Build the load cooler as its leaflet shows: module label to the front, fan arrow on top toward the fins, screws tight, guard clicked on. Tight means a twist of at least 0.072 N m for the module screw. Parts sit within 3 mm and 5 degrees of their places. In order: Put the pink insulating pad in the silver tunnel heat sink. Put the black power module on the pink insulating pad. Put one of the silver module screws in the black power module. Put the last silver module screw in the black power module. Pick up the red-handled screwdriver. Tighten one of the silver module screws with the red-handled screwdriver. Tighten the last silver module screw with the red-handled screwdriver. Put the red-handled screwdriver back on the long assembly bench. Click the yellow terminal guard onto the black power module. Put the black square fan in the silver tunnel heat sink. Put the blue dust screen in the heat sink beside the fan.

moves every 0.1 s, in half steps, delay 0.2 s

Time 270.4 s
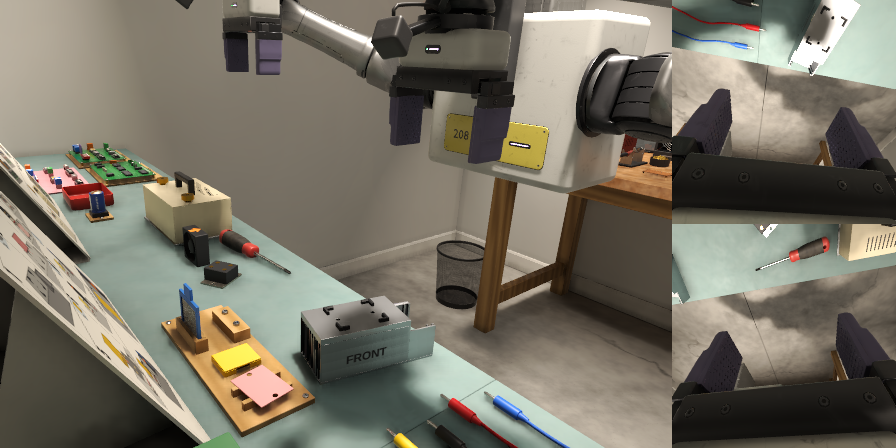C520 R466510454500600500440500580094e460477535 L527524372500600500440500580094e597490333

hold
R500494500 L500494500
R500480500e500482500 L500480500e500482500
R500464500e500464500 L500464500e500464500
R498452499e500454500 L500452500e500454500
R500452500e501454498 L500452500e500454500
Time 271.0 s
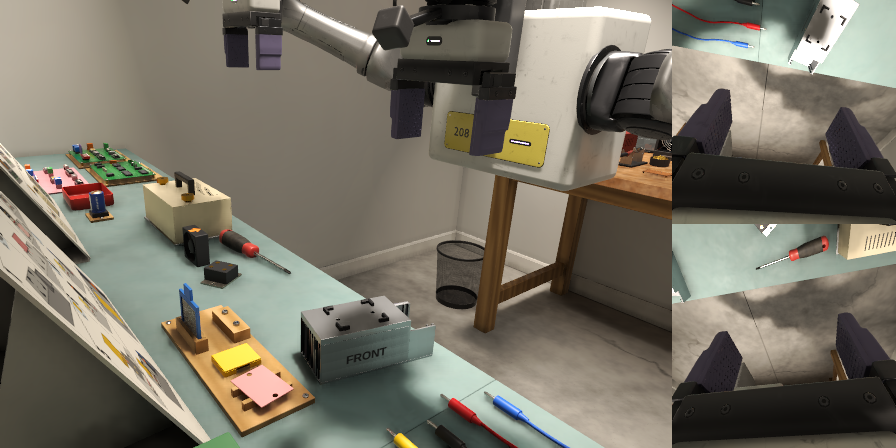C520 R466505454500600500440500580094e460473535 L527520372500600500440500580094e597486333

R500456500e500456500 L500456500e500456500
R500470500e499464502 L500470500e500464500
Re499482502
hold
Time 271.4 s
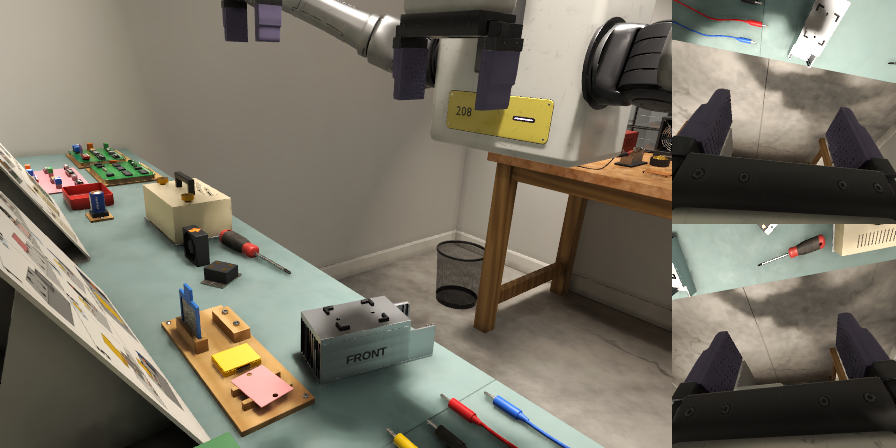C520 R466496454500600500440500580094e460464535 L527511372500600500440500580094e597477333

hold
hold
hold
R496518495500508500500 L490510497500508500500
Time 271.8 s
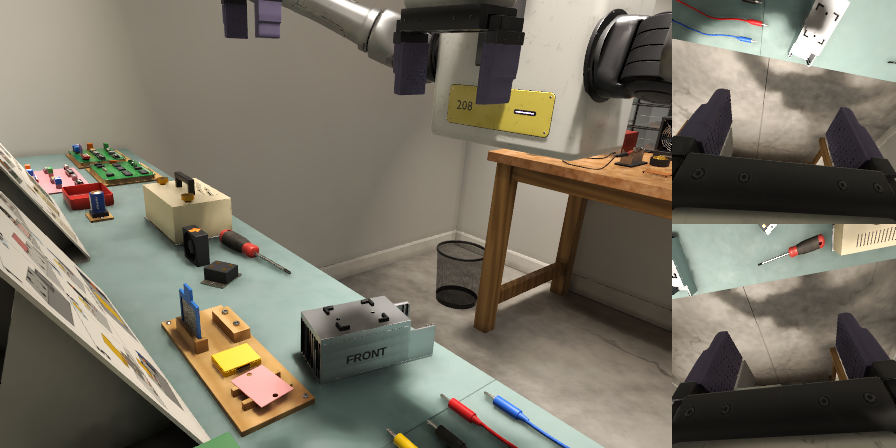C520 R466496454500600500440500580094e460464535 L527511372500600500440500580094e597477333

R493540490500518500500 L478522496500518500500
R489560484500528500500 L469534494500528500500
R487570480500534500500 L463538492500534500500
R487580478500538500500 L460544490500536500500
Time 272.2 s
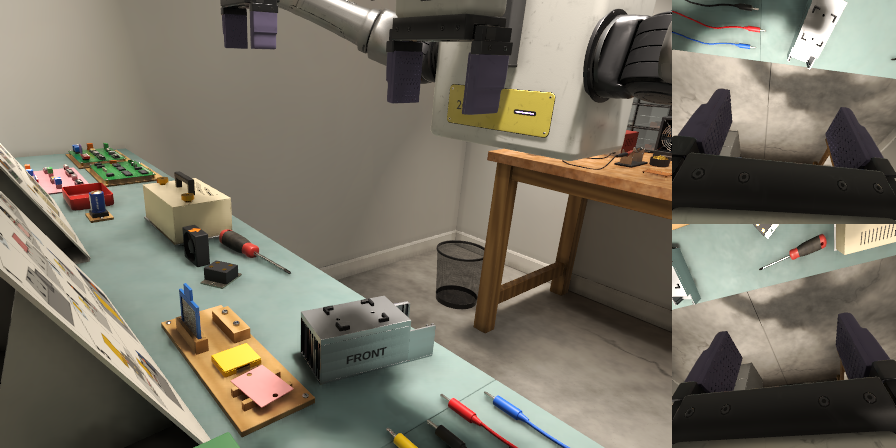C520 R465504452500600500450500587094e458466533 L523515371500600500450500587094e594479333

R485582476500540500500e487524480 L457546490500538500500
R484582478500538500500e488522479 L457546490500538500500
R484582478500538500500e490522477 L457546490499538502500
R485582476498538499500 L457546490499538502500
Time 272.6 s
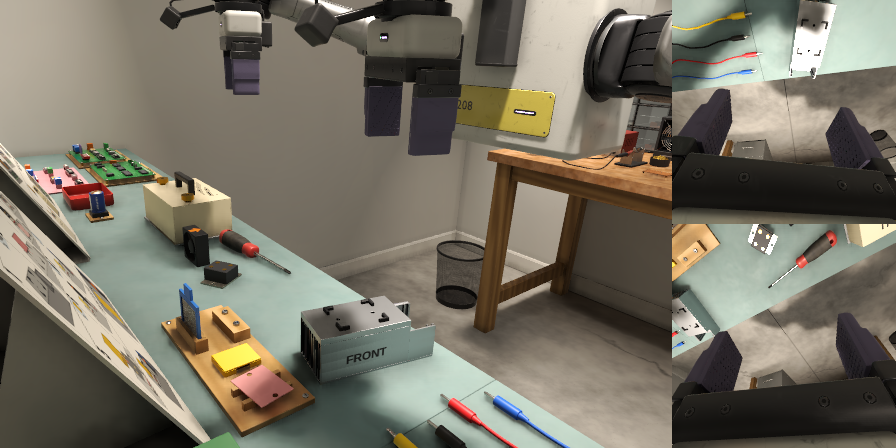C520 R462521447500600501476499597094e456472529 L514524369501600500476500597094e587485334

R485582476497540500500 L457544490500538500500
R484582478499540502500 L457544490500538500500
R484582478500538500500 L457546490500538500500
R484582478500538500500 L457546490499538502500
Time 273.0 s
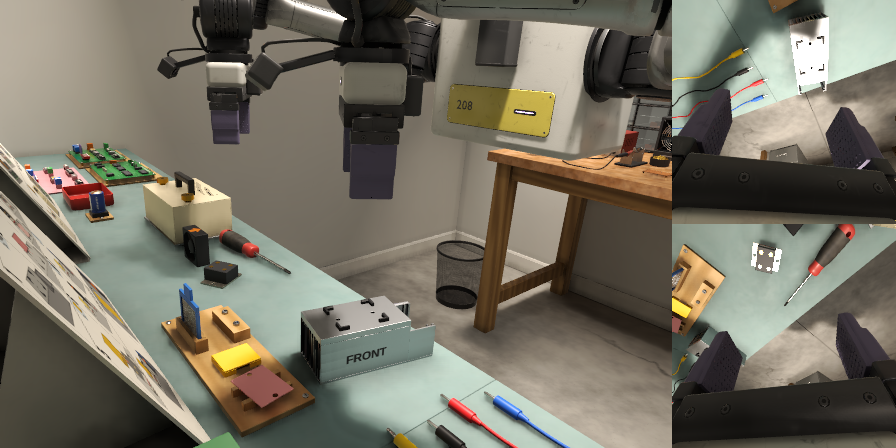C520 R459539442500600500506500600094e453478523 L505534367501600500504500600094e580491336

R485580476500538500500e492532467 L457546490499538502500e466518515
R486578479499536502500e495530464 L457546490500538500500
R486574479499534502462 L457546490500538500500
R489560484500528500500 L457546490502538501500
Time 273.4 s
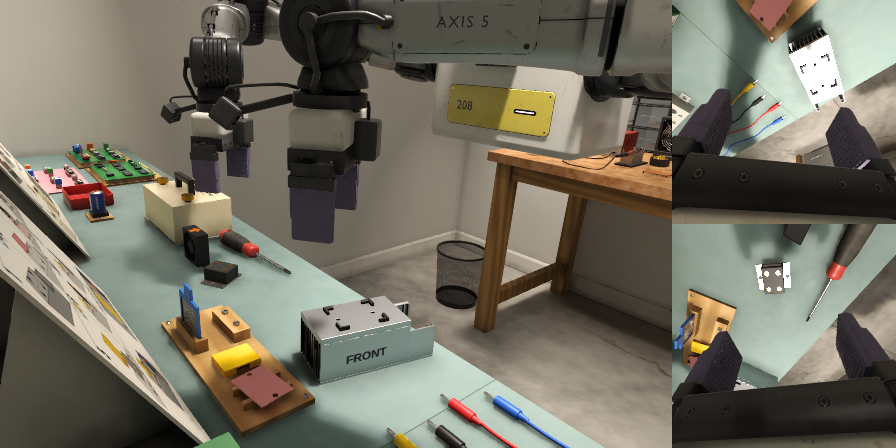C520 R455558437500600500536500593094e452486516 L495545364501600500535500594094e573495339

R491542488500520500500 L459546492500538500500
R495522494499512502500 L457546490499538502500
L458546493499538502500
L463550492500532500500
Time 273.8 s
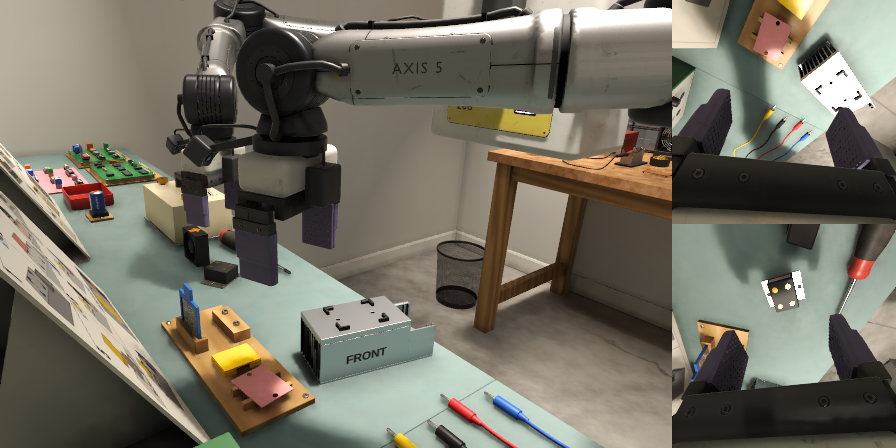C520 R454566435500600500548500588072e451491512 L487554362500600500557500582094e565501343

L472558494500526500500
L484568495499514502500e488530513
L496574499499506502460e493532510
L500568500500500500460e500532507
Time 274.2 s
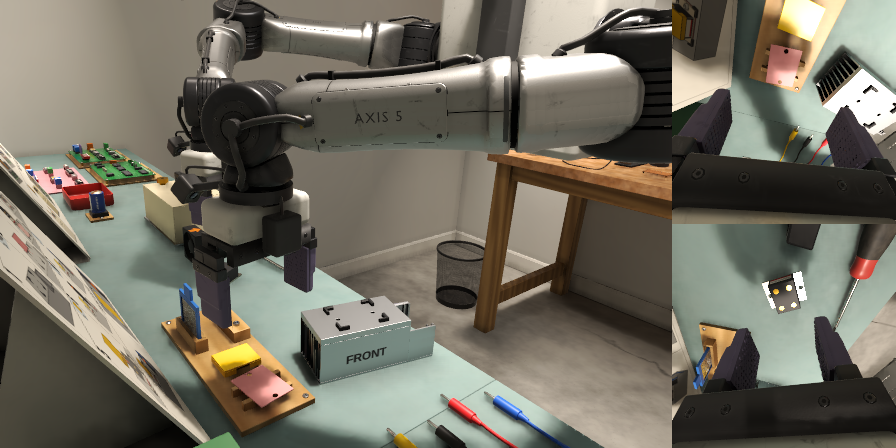C520 R454566435500600500548500588056e451491512 L480566361500600500572500570094e560508347

L500554500500500500460
L500530500
hold
L500500500500498500467
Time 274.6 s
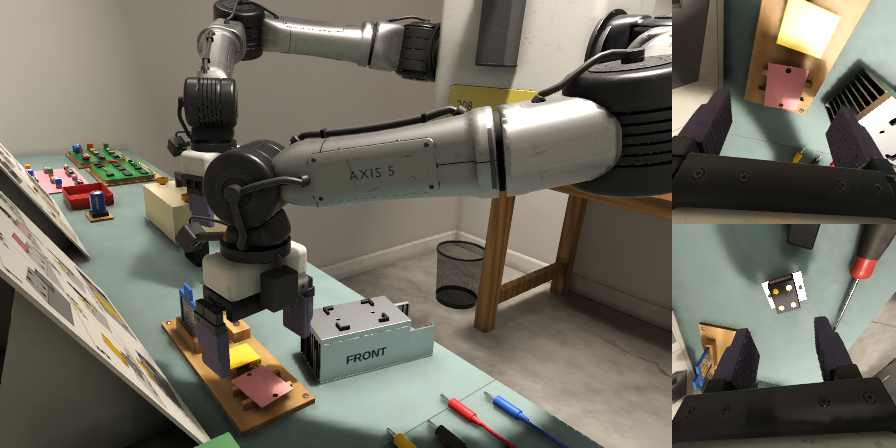C520 R454566435500600500548500588056e451491512 L480578361500600500572500569086e559514348

hold
L500500500
hold
hold
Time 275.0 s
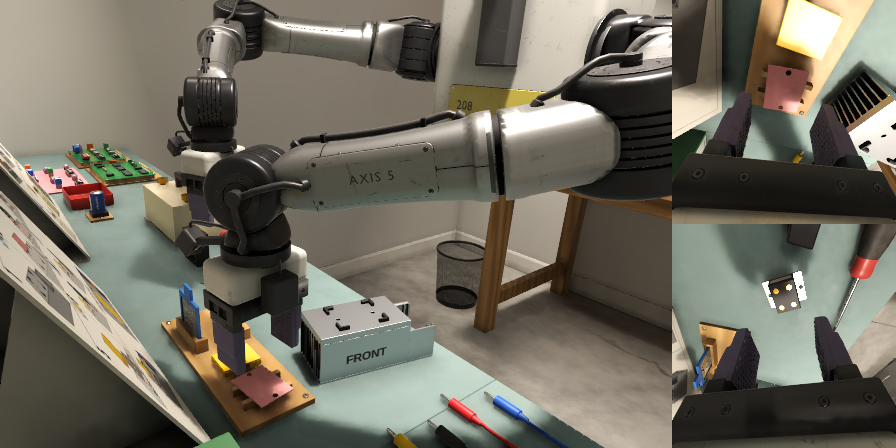C520 R454566435500600500548500588056e451491512 L480578361500600500572500570054e559514348

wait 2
L500522500
L503542500500502500500
L503546502
L502534501
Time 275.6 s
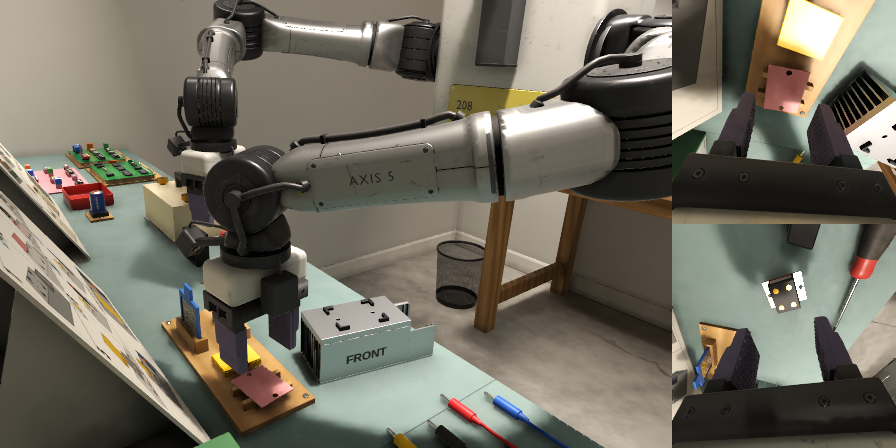C520 R454566435500600500548500588056e451491512 L481582361500600500572500570053e559516349

L498526499
L498522499
hold
L502506501
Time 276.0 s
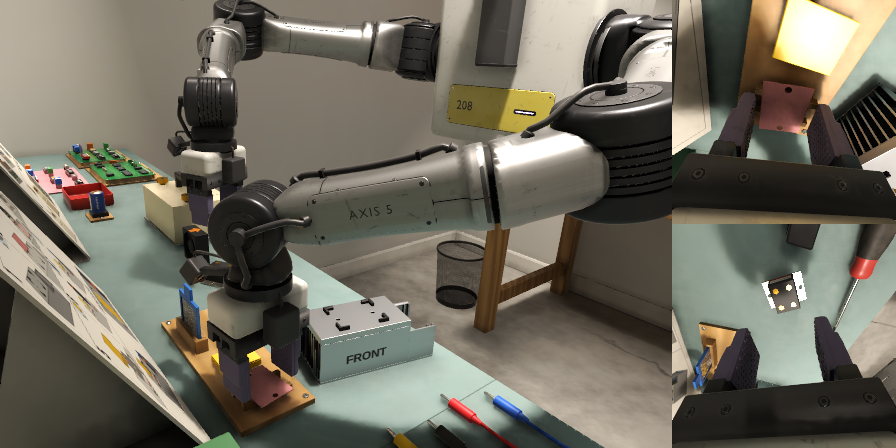C520 R454566435500600500548500588056e451491512 L481588361500600500572500569053e558520350

L502504501
hold
L502504501500500500496
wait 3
L502504501500500500496
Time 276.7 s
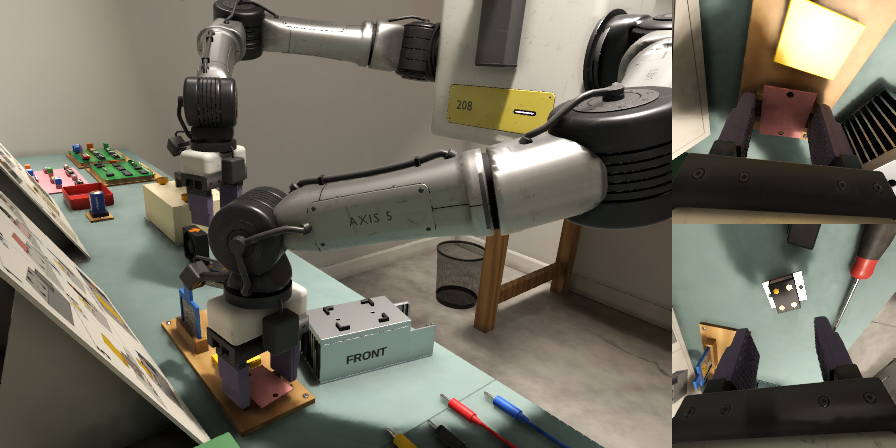C520 R454566435500600500548500588056e451491512 L481589361500600500572500569052e558520350

hold
L502504501500500500496
hold
hold
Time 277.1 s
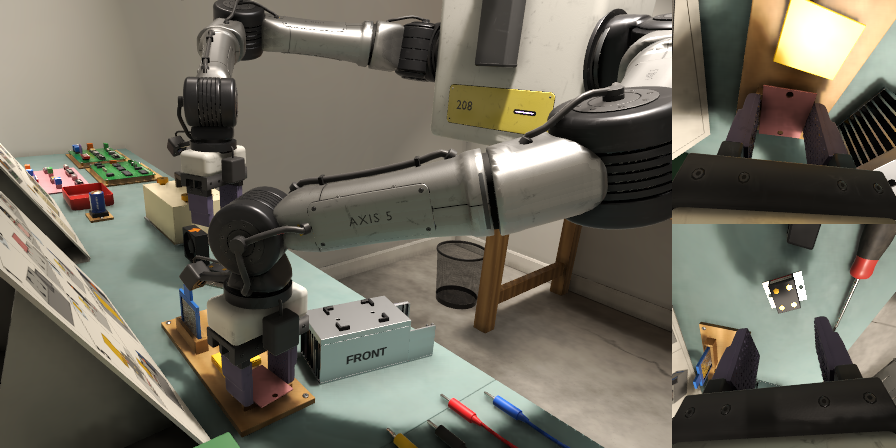C520 R454566435500600500548500588056e451491512 L481589361500600500572500569044e558520350

L502504501500500500496
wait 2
L502482501500498500500
L505460504500494500500
L511442508500486500500e510464483
L519440512500476500500e518462479
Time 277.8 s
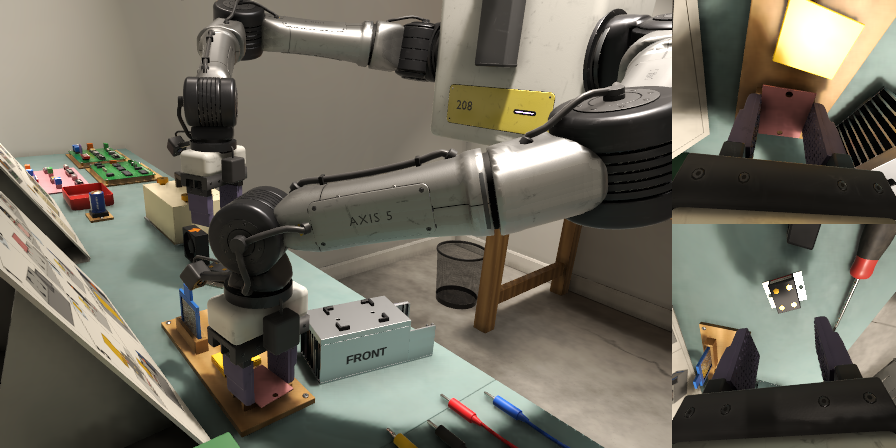C520 R454566435500600500548500588056e451491512 L481586361500600500571500570043e559518349

L524450515500470500500e520470480
L526464519500466500500e520482483
L529474522501464498500e519486484
L529478522501464498500e518488486
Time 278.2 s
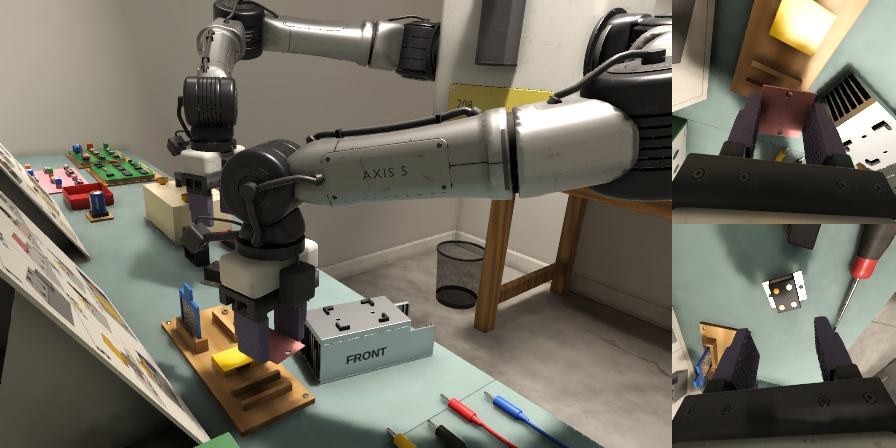C520 R454566435500600500548500588056e451491512 L486574365500600500555501584043e563512345

L527484520500464500500e517490488
L527488520500464500500
L527492520500464500500
L527492520500464500500
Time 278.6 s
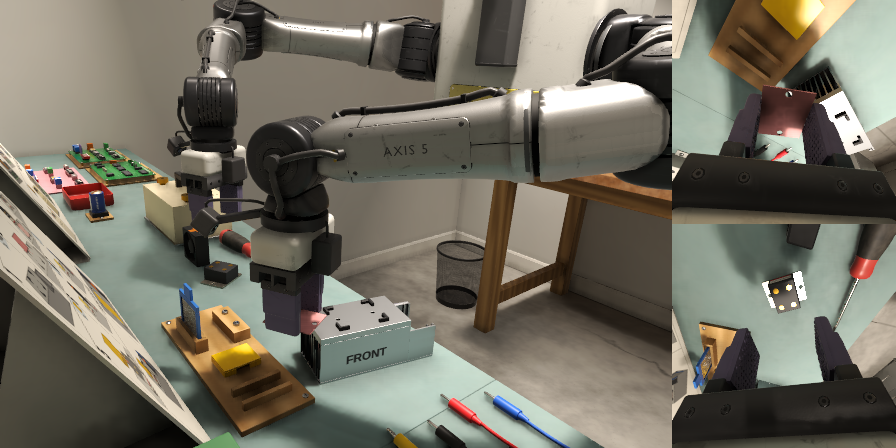C520 R454566435500600500548500588056e451491512 L491571369500600500534501594043e567509342

L527492520500464500500
L527494520503464500500
L527494520503464500500
L527494520500464500500
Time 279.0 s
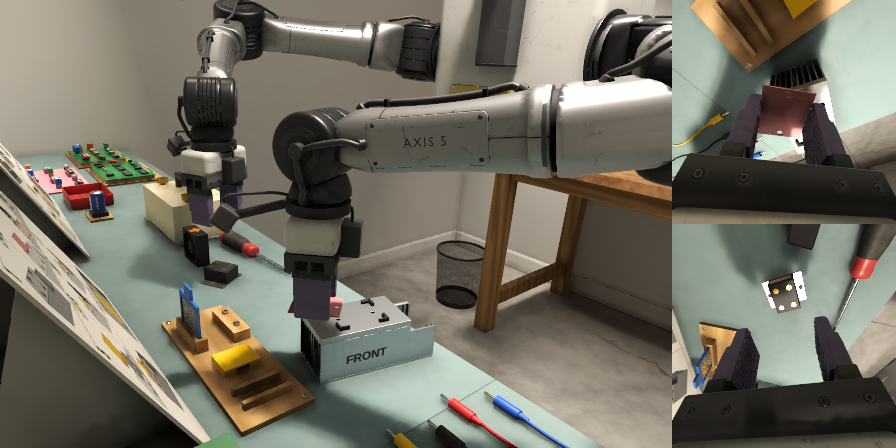C520 R454566435500600500548500588056e451491512 L497569373500600499508501600043e571509340

L527494520500464500500
L527496520500466500500
L527500518500466500500e512498494
L524504518500470500500e508498496
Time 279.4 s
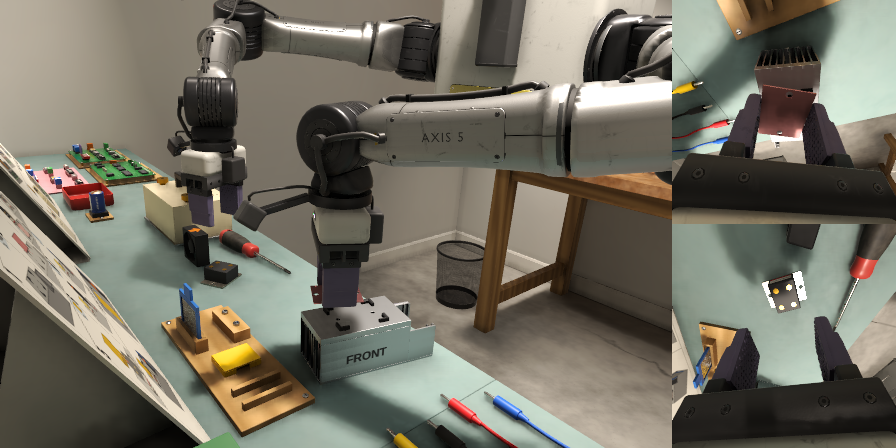C520 R454566435500600500548500588056e451491512 L502568378499600500481500598043e574510339

L519512514501476498500
L513520510501484498500
L506530505500492500500
L502534501
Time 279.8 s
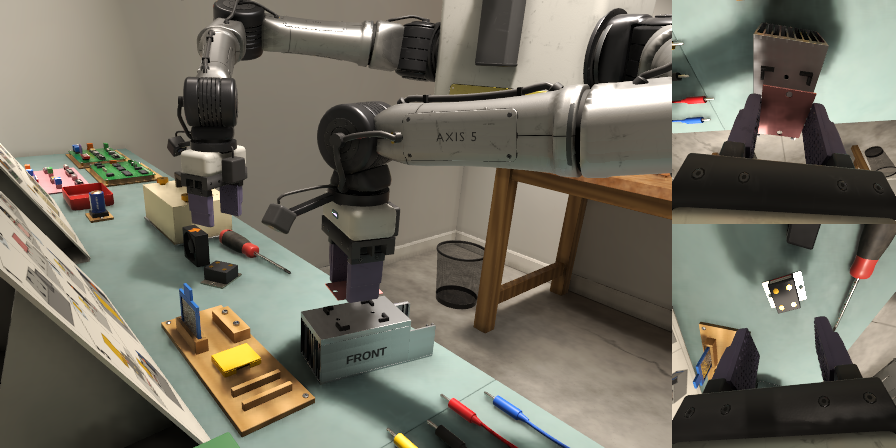C520 R454566435500600500548500588056e451491512 L507569381500600500461500592043e575511338

L500524500500500500500
hold
hold
hold
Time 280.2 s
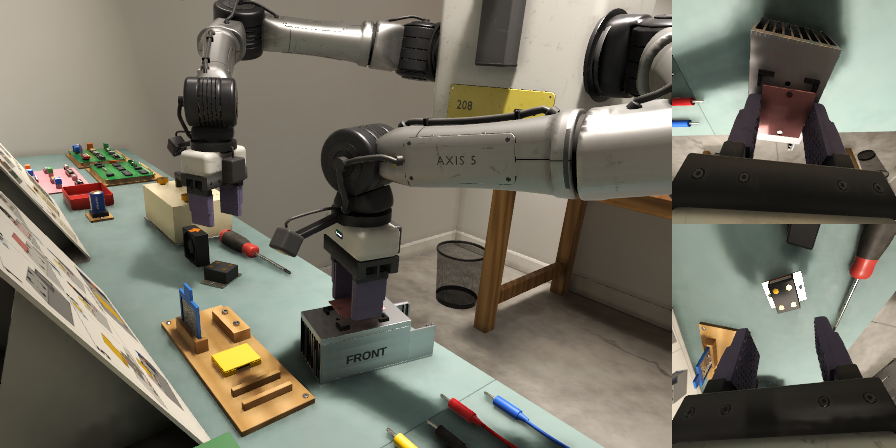C520 R454566435500600500548500588056e451491512 L508575382500600500460500591043e575514339

L498506499
L498512496500502500500
L498516496
L500512497
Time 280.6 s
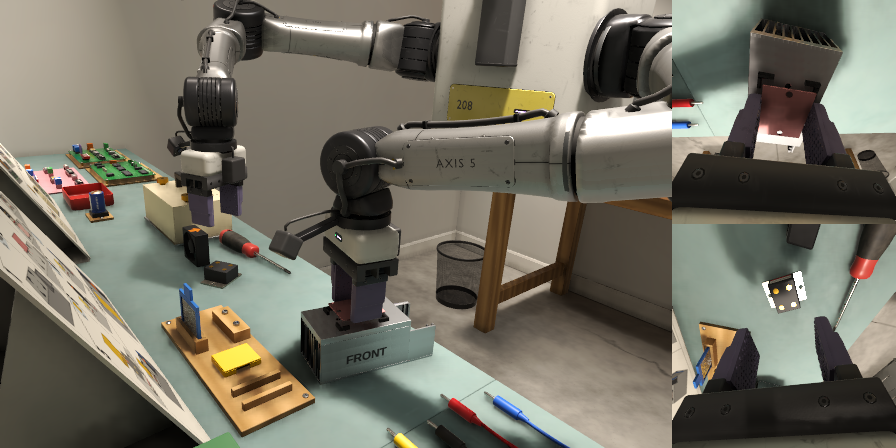C520 R454566435500600500548500588056e451491512 L507576381500600500460500592043e575514339

L500508500
hold
hold
L500500500500500500510
L500500500500500500507
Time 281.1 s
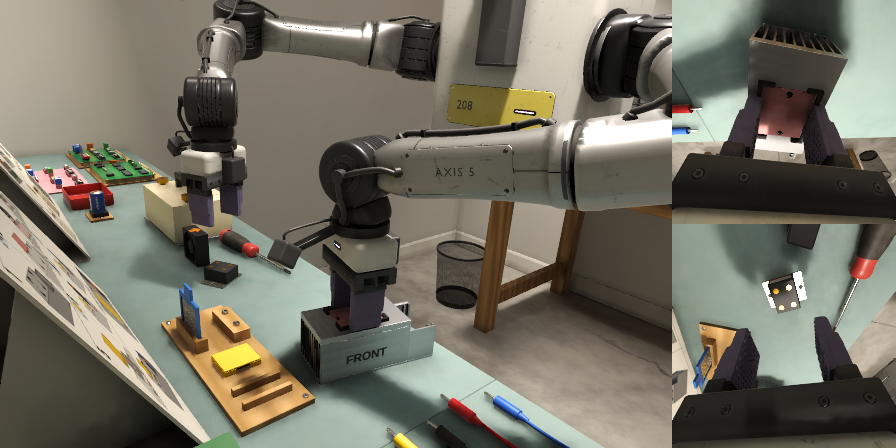C520 R454566435500600500548500588056e451491512 L507578381500600500460500592043e575515339

hold
hold
hold
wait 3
R500516500500496500500 L501478498
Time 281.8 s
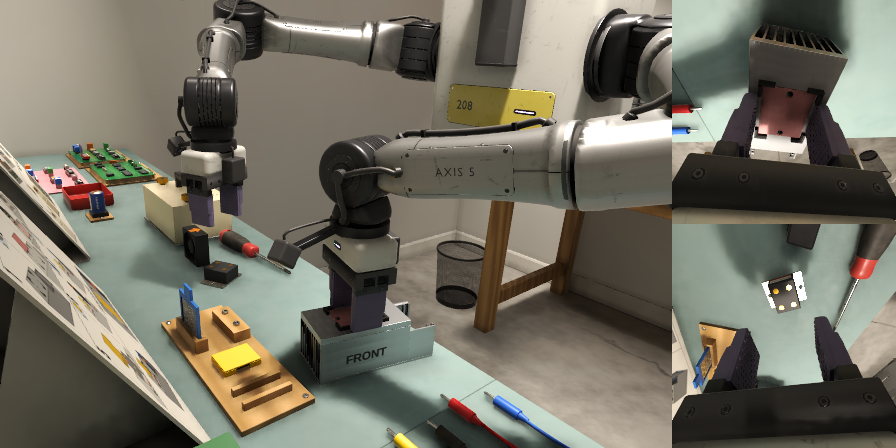C520 R454566435500600500548500588056e451491512 L507578381500600500460500592050e575515339

R500532500501490498500 L503458492500500500496
R502544501500488497500 L509450474500496500500
R502548501498488499500 L516454452500494500500
R502542501500490500500 L526464429500492500500e551468476
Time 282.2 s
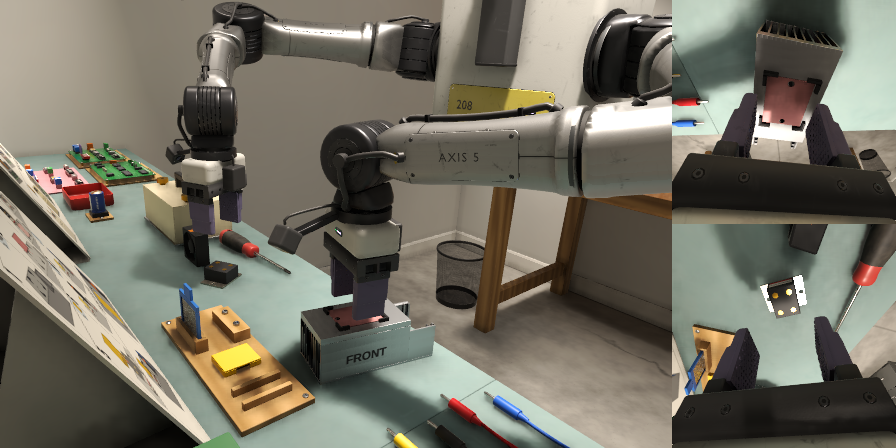C520 R454573435501600500542500591056e451495511 L509569377500600500459500591050e578512337

R503532500500494500500 L532474414500488500500
R501518498 L534480408500486500496
L534482408500488500500
L533484407498488499496
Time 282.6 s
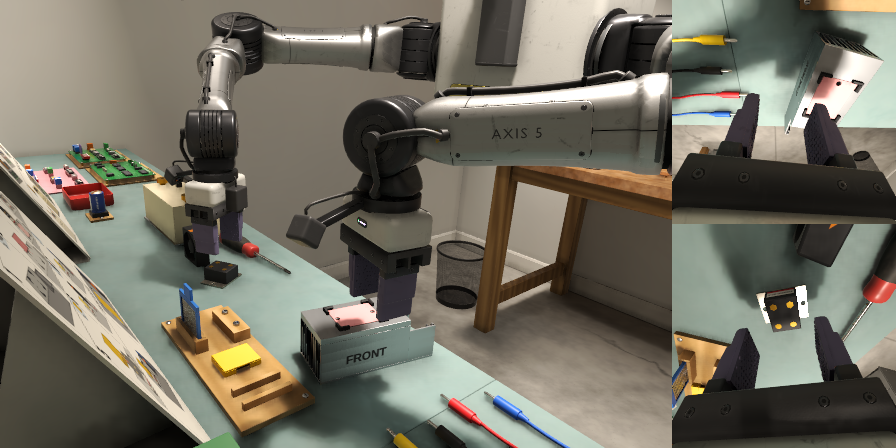C520 R454579435501600500538500592056e451499510 L515564362500600500452500588042e590507332

L531482408498488499500
L531482413500488500496
L530486420500490500500
L523490437500492500496e534488495
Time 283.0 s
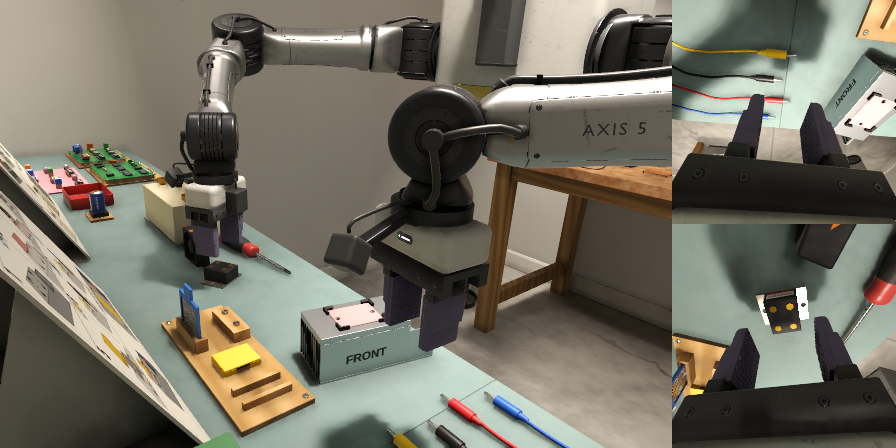C520 R454579435501600500538500592056e451499510 L523560340500600500444500583034e602505330

L517492455500494500500
L508494476500496500496
hold
L500500500498500499496
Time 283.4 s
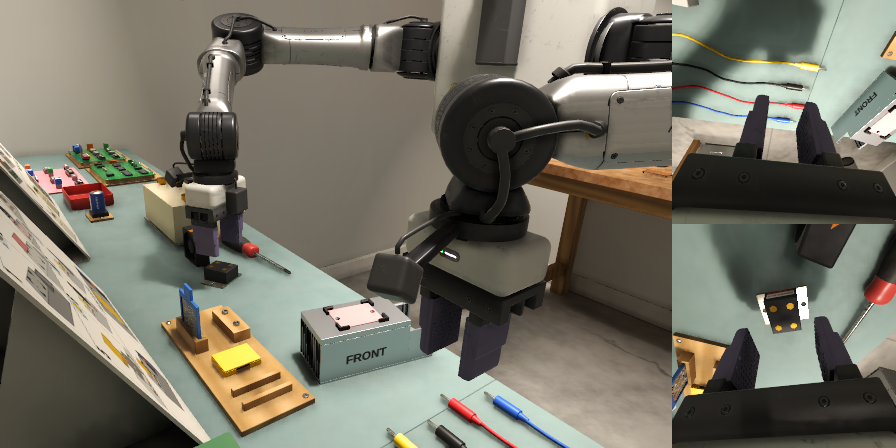C520 R454579435501600500538500592056e451498510 L526559332500600500441499581026e607503329

hold
R500502500 L499500502500500500496
R500520500
R499538502502498501500e501514486
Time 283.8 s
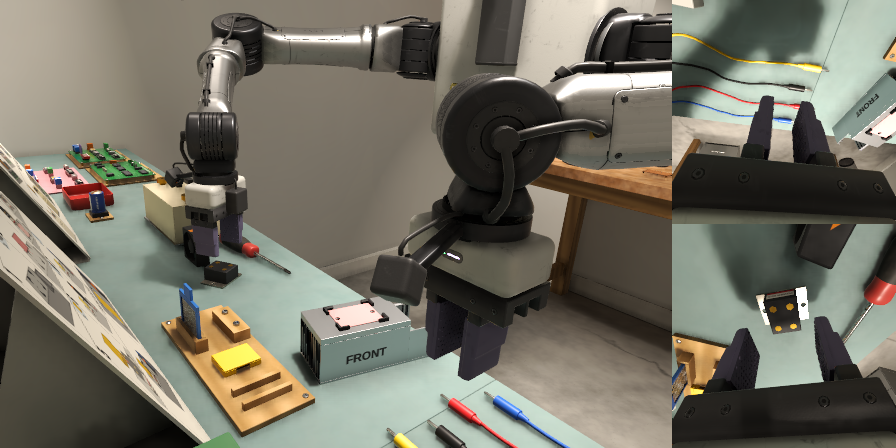C520 R454579435501600500538500592056e451499510 L526559332500600500441500581018e607503329

R499544502
R500538500
R500534500
R500530500499500502500
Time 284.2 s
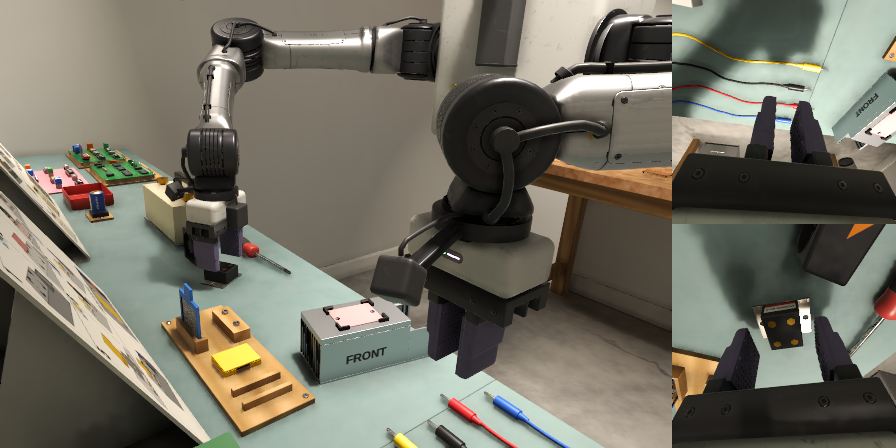C520 R454587435500600501538499593056e451502507 L526559332500600500441500581018e607503329

R500518500
R500506500
hold
hold
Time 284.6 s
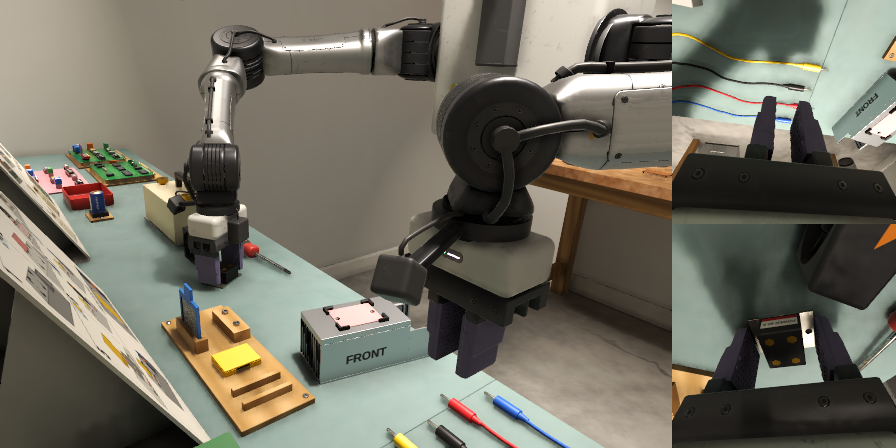C520 R454591435500600500538500593056e451505507 L526559332500600500441500581018e607503329

R500500500500500500494
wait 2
R500500500500500500494
R500500500500500500494
R500500500500500500494
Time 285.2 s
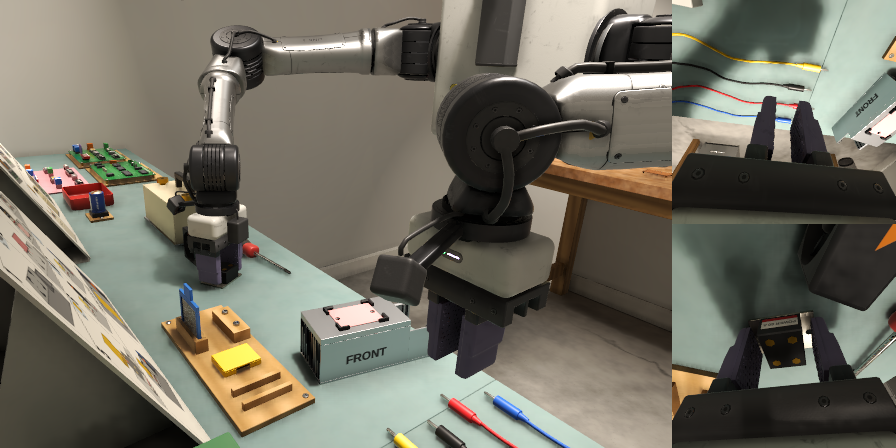C520 R454591435500600500538500593048e451505507 L526559332500600500441500581018e607503329

R500500500500500500494
R500500500500500500494
R500500500500500500494
R500500500500500500494
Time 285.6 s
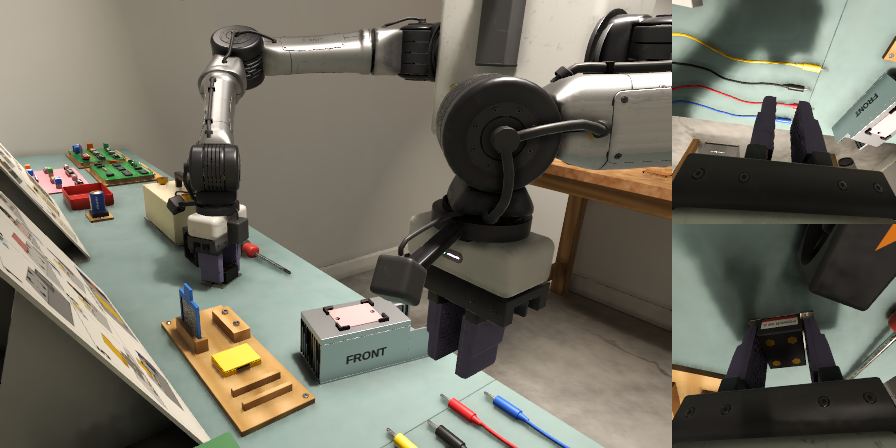C520 R454591435500600500538500593036e451505507 L526559332500600500441500581018e607503329

hold
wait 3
R504478498500496500500
R508458493500492500500
R513452482500482500504
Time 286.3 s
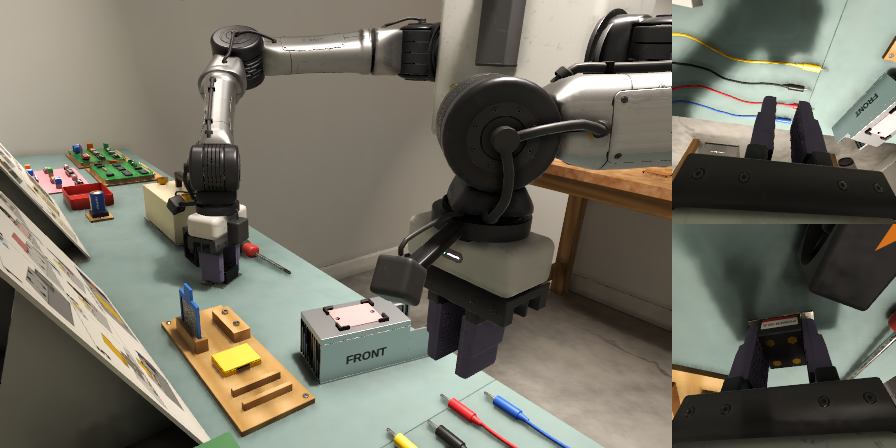C520 R454590435500600500537500593035e451504507 L526559332500600500441500581018e607503329

R520462477500472500500
R527470470500466500500e501480476 L501500498
R531478468500462500500e504484468
R531484468500462500500e504492468
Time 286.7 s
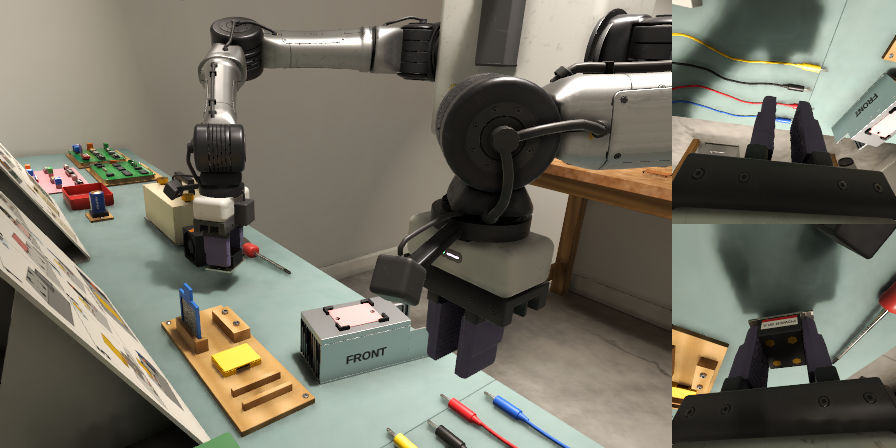C520 R458581431499600500519500598035e452500505 L526559333500600500441500581018e607503329

R531488468500462500500e504496471
R528488469500462500500e506494469
R530490467501462498500e507492468
R530488467500462500500
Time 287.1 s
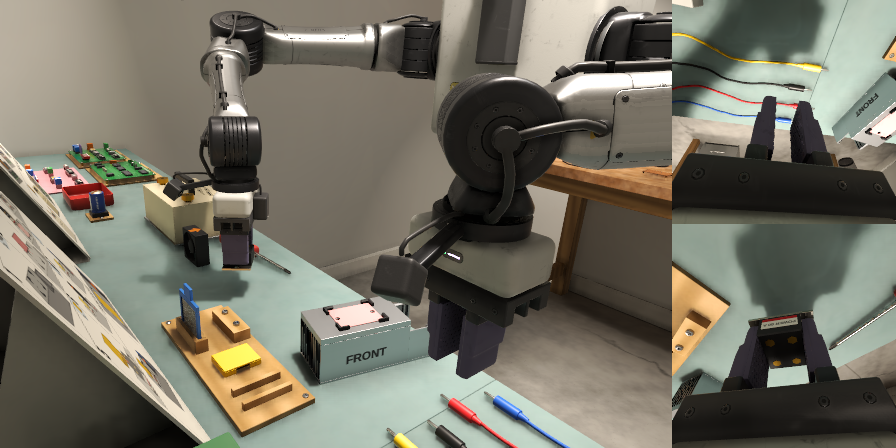C520 R466578423500600500487500599035e453498498 L526559332500600500441500581018e607503329

R530488467500460500500
R528488469498460499500
R530490470500462500500
R531488468500462500500
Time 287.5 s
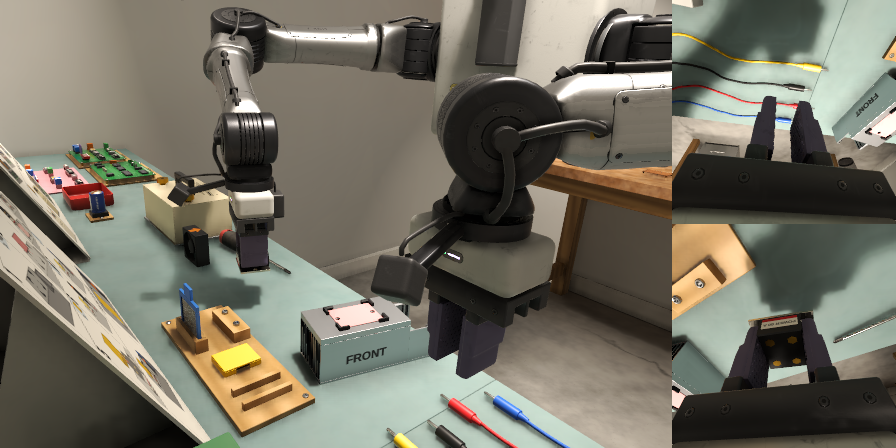C520 R471576417500600500462500593035e454497491 L526559332500600500441500581018e607503329

R530488467500462500500
R530488467500462500500e511492468
R530488470500462500500e512490467
R528488469500462500500
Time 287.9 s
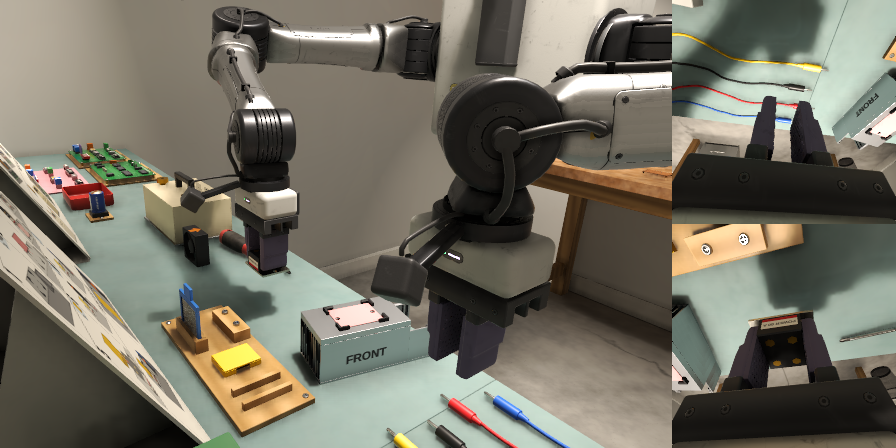C520 R479573410500600500435500576035e457497484 L526559332500600500441500581018e607503329

R530488467500462500500
R531490468500460500500
R531490468500460500500
R528490469500462500500
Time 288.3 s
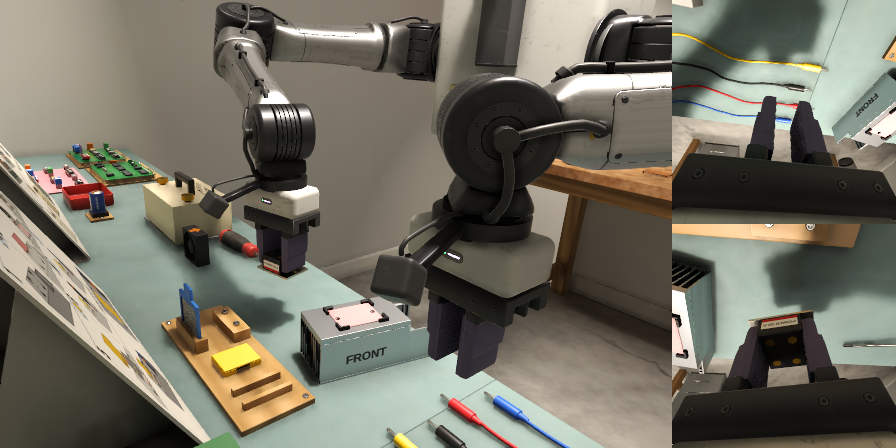C520 R484571404500600500418500557035e460496477 L526559332500600500441500581018e607504329

R528488469500462500500
R530488467498462499500e518494466
R531488468498462499500
R531488468499462502500
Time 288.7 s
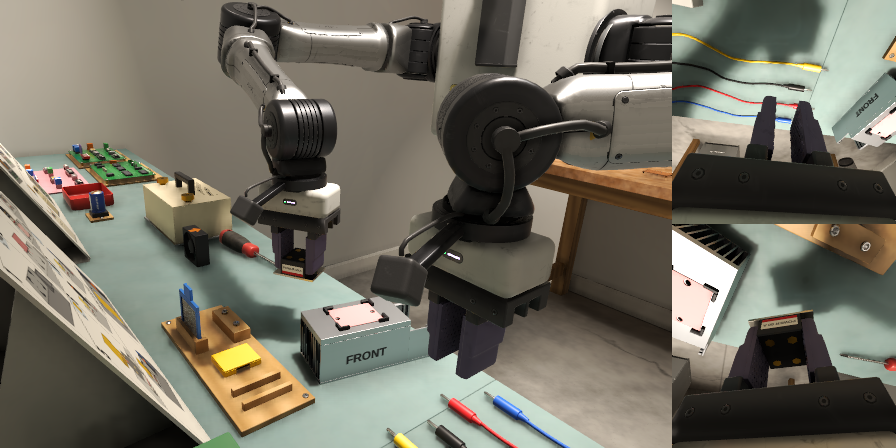C520 R491569397501600500405501532035e463496470 L526559332500600500441500581018e607503329

R530490470499462502500
R530488467500462500500
R530488467500462500500
R530488467500462500500
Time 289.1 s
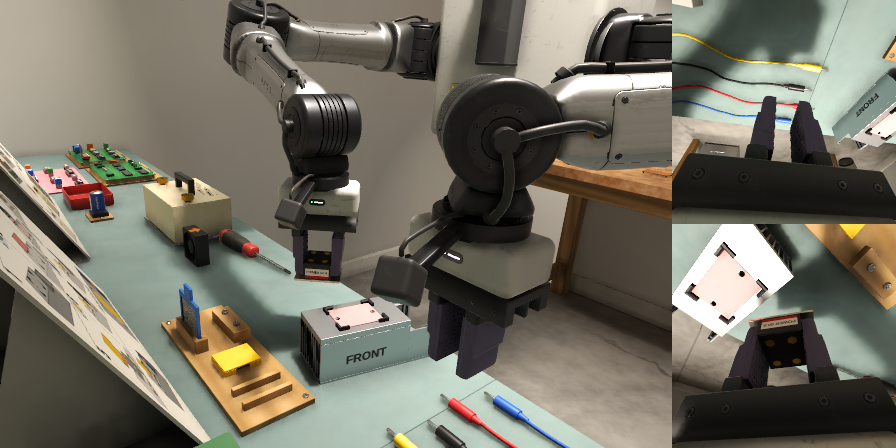C520 R498567391500600500400500504035e468496463 L526559332500600500441500581018e607503329

R530490470500462500500
R527492470500462500500
R526496472499466502500e522496474
R521506478499474502500
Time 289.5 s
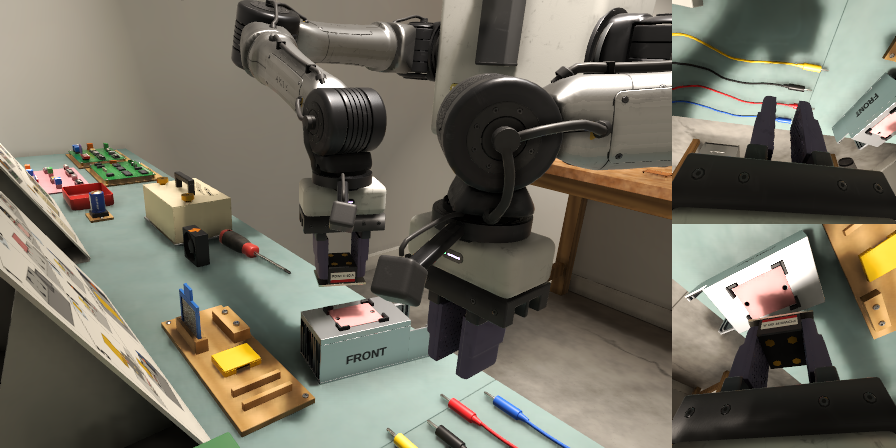C520 R504565384501600500403501475035e472497457 L526559332500600500441500581018e607503329

R515516484500480500500
R509530492
R502536497
R500526500
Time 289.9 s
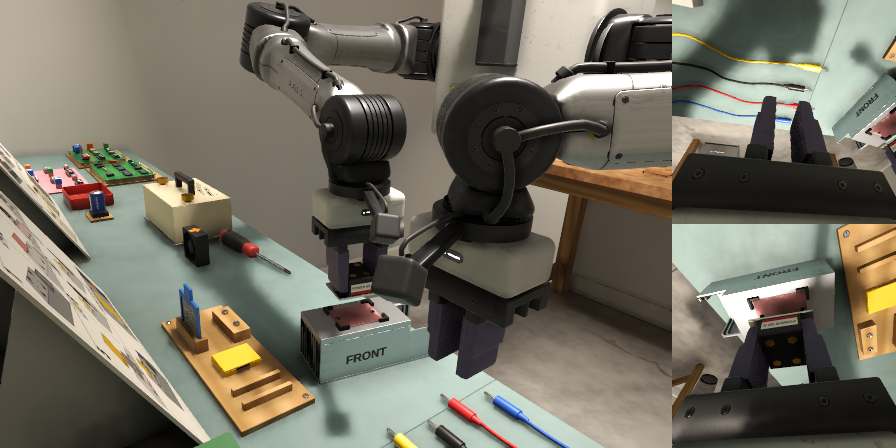C520 R507568381500600500408500461035e476499453 L526559332500600500441500581018e607503329

hold
hold
hold
R500508503500498500500
R502516504
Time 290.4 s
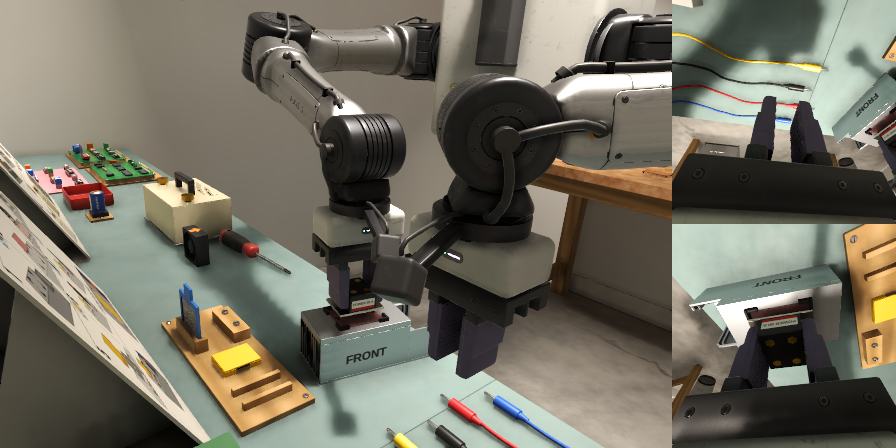C520 R507571381500600500408500461035e476501453 L526559332500600500441500581018e607503329

R503520502
R502516501
hold
R498502499
